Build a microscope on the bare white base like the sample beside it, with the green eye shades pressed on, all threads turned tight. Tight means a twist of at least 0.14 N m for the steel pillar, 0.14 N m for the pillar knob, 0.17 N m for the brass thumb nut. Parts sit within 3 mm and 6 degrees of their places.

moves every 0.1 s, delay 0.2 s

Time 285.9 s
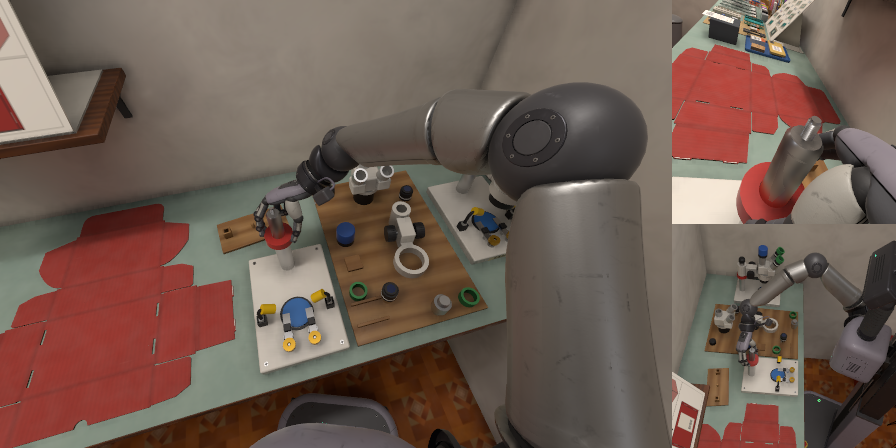C554 R469614324487588455404499526047t512511604i519570605m506570605r491536547e538536293

hold
hold
Rt501513499i500494500m500493499
Rt500504500i500498500m500497500
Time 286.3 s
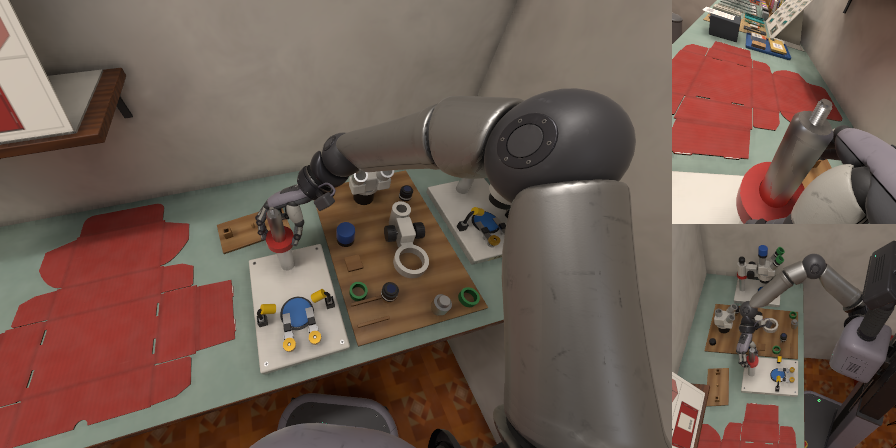C554 R470615325487589455404499526047t512511604i519570605m506570605r491536547e538537293

Rt500499500i500501500m500501500
Rt500498500i499502500m500502500
Rt500497500i499504500m500503500
R499499500t500496500i500505500m500504500
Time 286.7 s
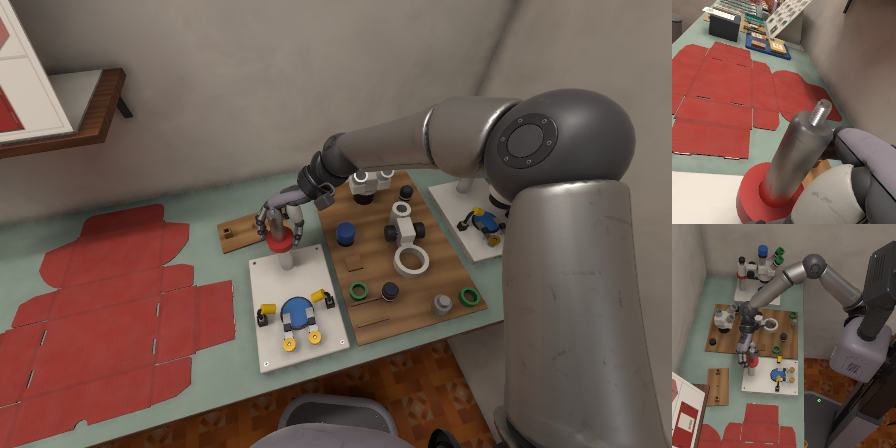C554 R470615325487588455404499526050t512509604i520571605m506572605r491536547e538537293

Rt500492500i500506500m500507500r500499504
Rt500494500i501504500m500504500
Rr500499504
Rr500499504
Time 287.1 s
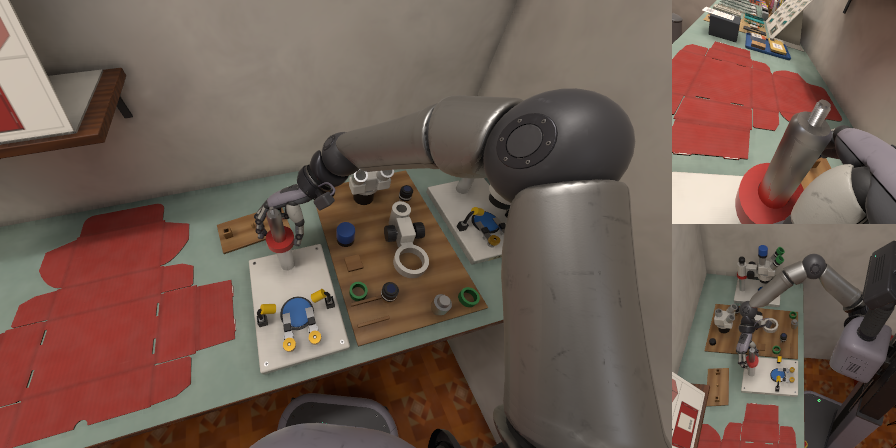C554 R470615325487588455404499526063t512502605i519577605m506578606r492535550e538537293

R500499499r500499504
hold
R500496500r500499502
R501487506
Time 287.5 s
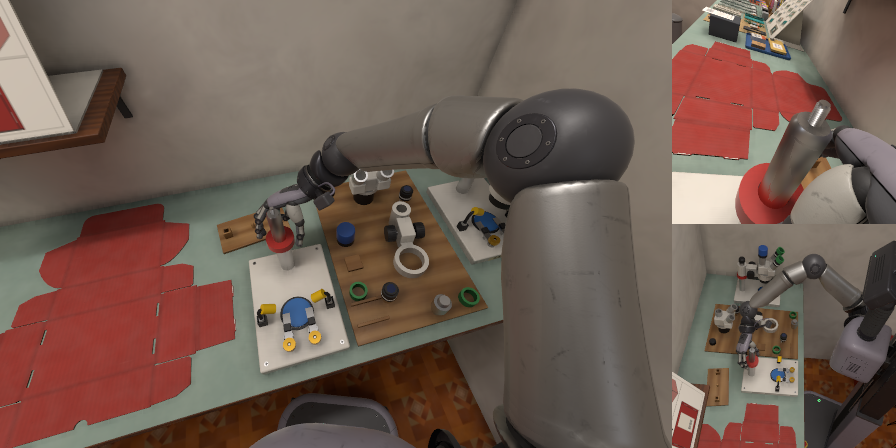C554 R470615325487588455404499526064t512501605i520578605m506578606r492534554e538537293

R503475512
R505466516e495490493
R505464517
R503473512
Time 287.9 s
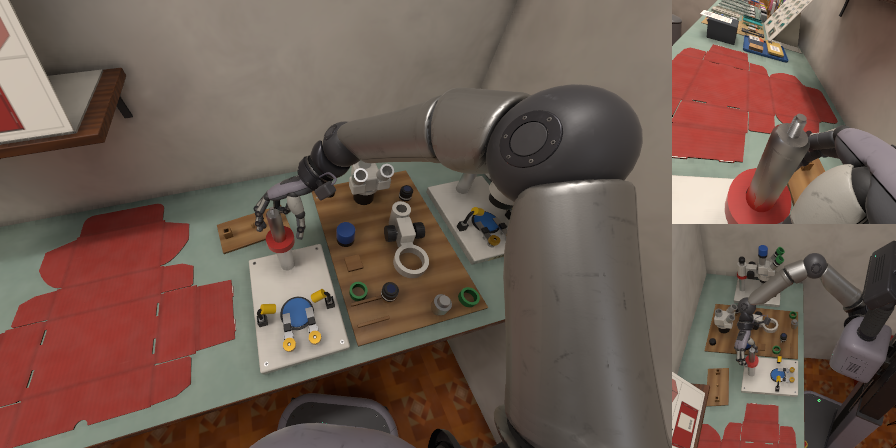C554 R470610327487588455404499526064t512501605i520578605m506578606r492534555e538536292

hold
hold
hold
hold
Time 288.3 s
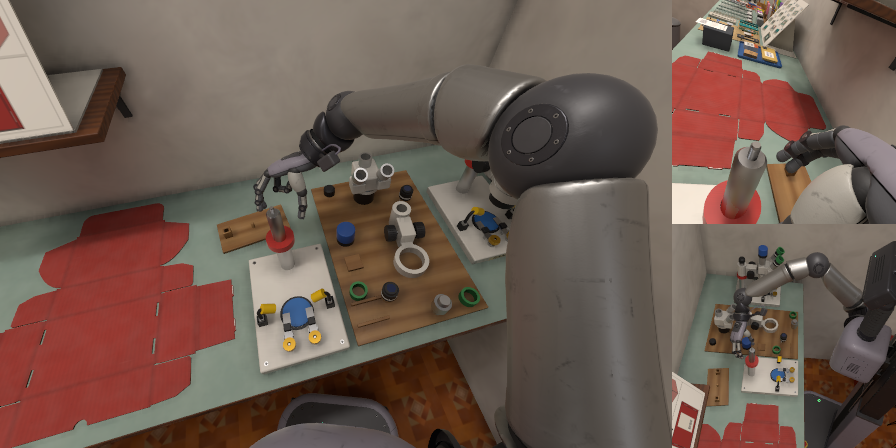C554 R471601331487588455404499526064t512501605i520578605m506578606r492534555e537533291

hold
Rt501496500i500505499m499502500r500500501
Rt501485497i499516494m499511497r499502513
Rt499476492i498526489m499519494r498521536
Rt500474487i498526486m498526488r498553540
Rt498481487i498518489r499575518
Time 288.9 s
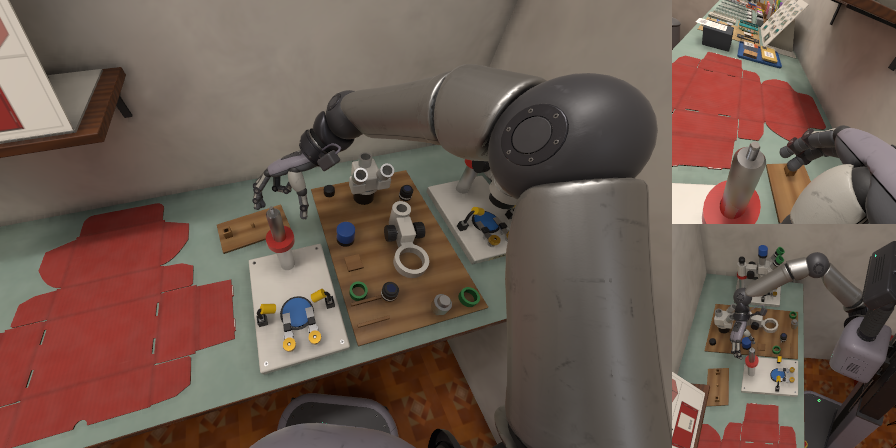C554 R471602331487588455404499526081t513488602i519592601m505587603r491535570e537533291

Rt501490491m499515491
hold
Rt501498498i500501499r500510494
hold
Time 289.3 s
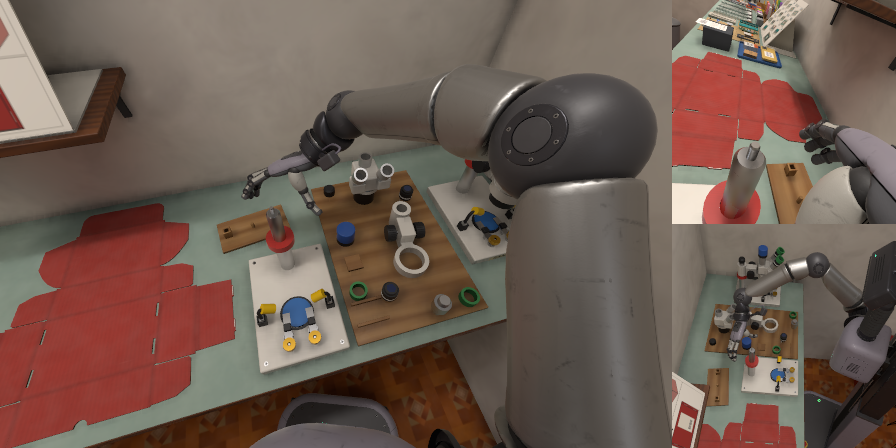C554 R471602331487588455404499526081t512469590i517610590m503609592r490608590e537533291

Re511506504
Re522513508
Re529520511
Re529523511
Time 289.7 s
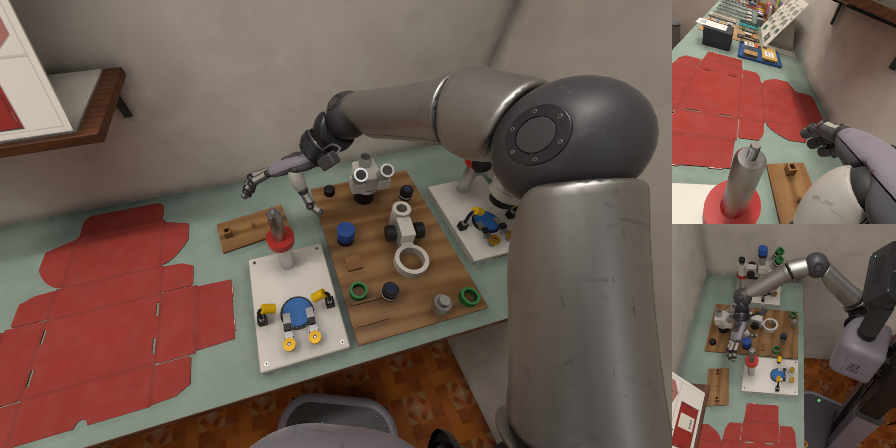C554 R471602331487588455404499526081t513469589i518610590m503610591r490611588e540535292

Re527526510
Re524528510
Re523530509
Re520532509
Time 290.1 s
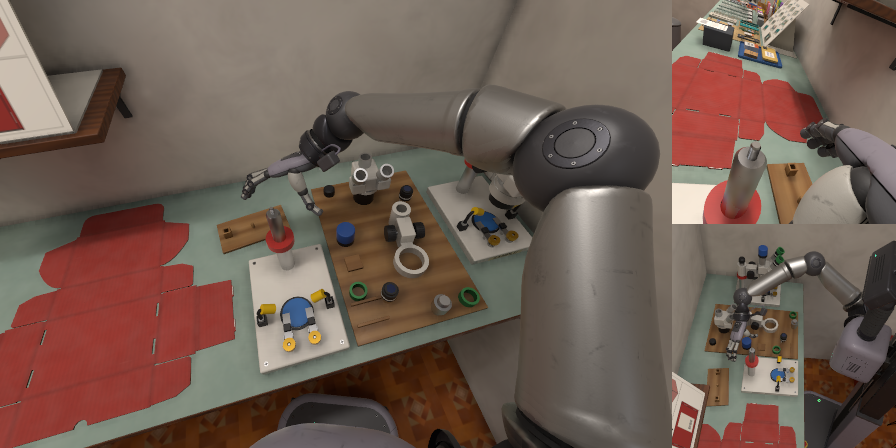C554 R471602331487588455404499526081t513469589i518610590m503610591r490611588e549543295

Re518535508
Re514535507
Re510526504
hold
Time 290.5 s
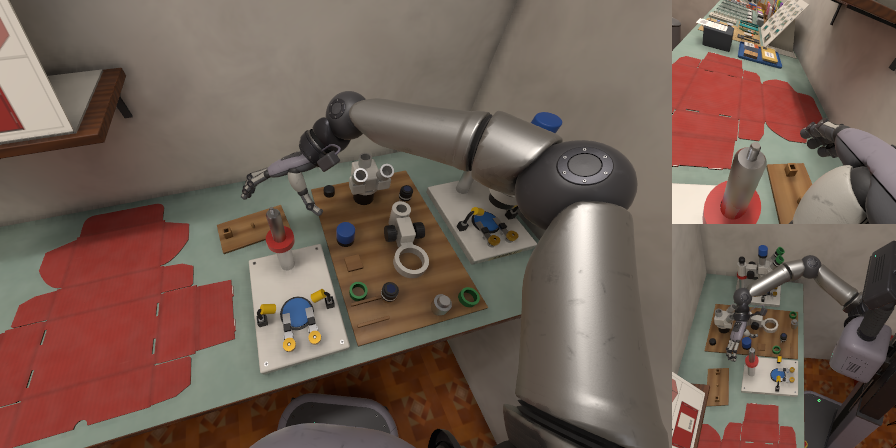C554 R471602331487588455404499526081t513469589i518610590m503610591r490611588e555555298

hold
hold
hold
R500485498503504499500t500504504i500494505m500494505r500494505
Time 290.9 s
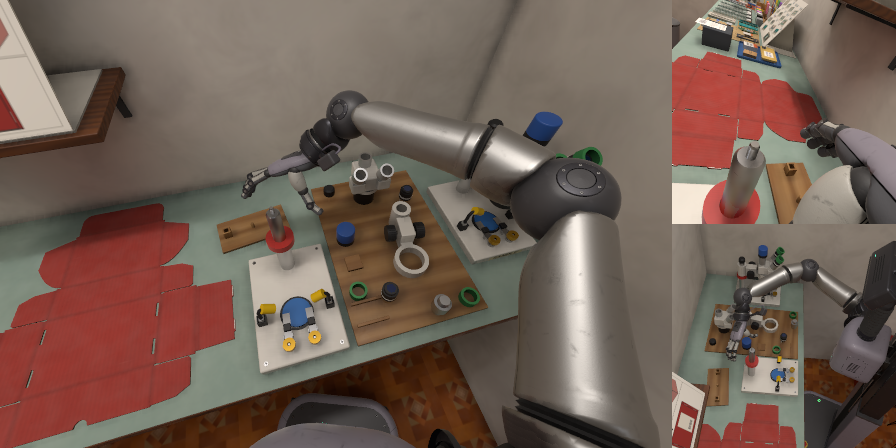C554 R471602331487588455404499527081t513469589i518610590m503610591r490611588e556558299

R502470496506509498500t500510508i500491507m500492506r500492507
R508454490510514497500t500505504i500498501m500499500r500494504e522461479
R515447484512517496500t500499499i500498502m500497502r500497502e528454470
R525449477512519495500t500499499i500496503m500496503r500496503
R535458471512519495500i500496503m500496503
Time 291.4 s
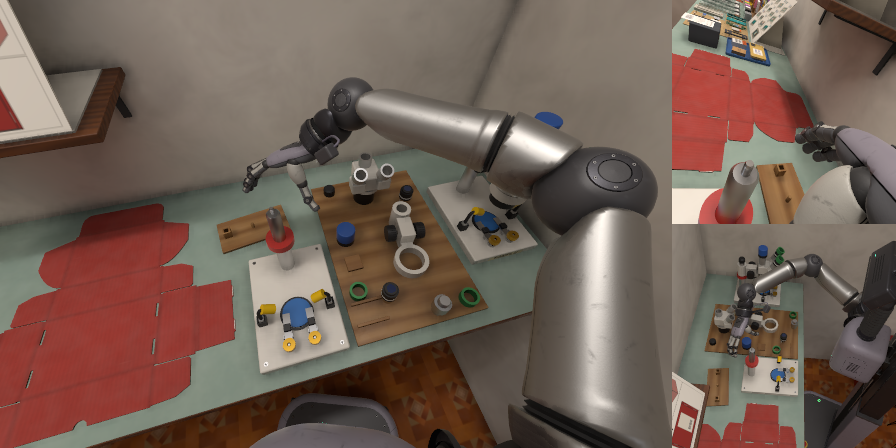C554 R473592330485592464407499537081t513475595i517605594m503606595r490604593e563547293

R545474469512519494500t500503502i500496503m500496503r500497502
R552490470512519493500t500504503
R556507476511520492500t500504503e539484443
R556519484511520491500t500502501i500497501e533492449
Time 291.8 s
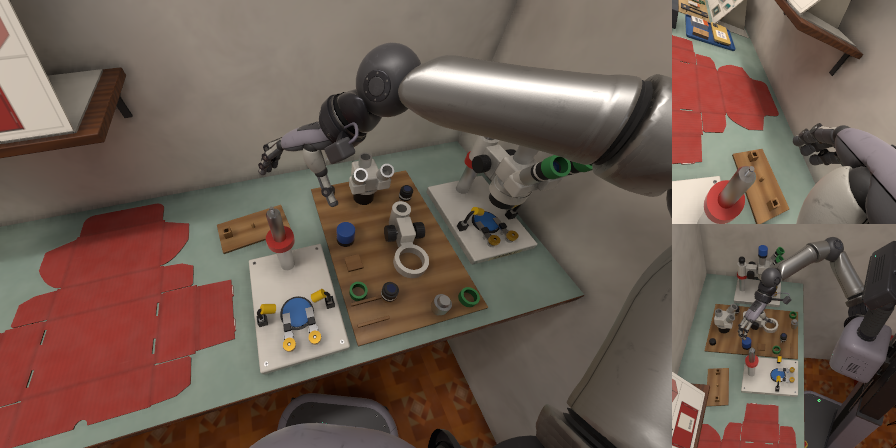C554 R486579322484597482418498557081t513475595i517601597m503601598r490601596e577533275

R554528493510519491500t500507503i500494502m500497501
R551534501510519490500t500501500i500499500m500499500
R547538510509519489500i500502499m500501500
R543541517508520488500e498492491
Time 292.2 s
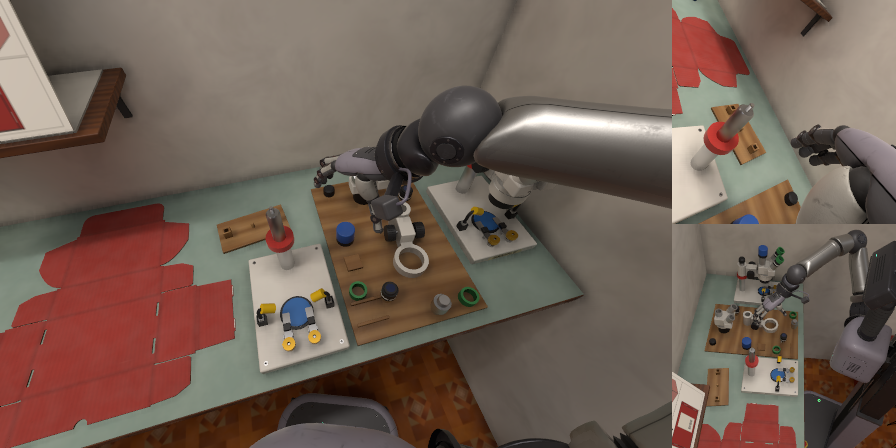C554 R505586318491600497433496574081t513480598i517596599m503599599r490600596e586531259

R539542524508520488500m500501500e491493505
R536542529508520488500t500499500e487496517
R533542534507520487500e484500529
R529542538507520487500
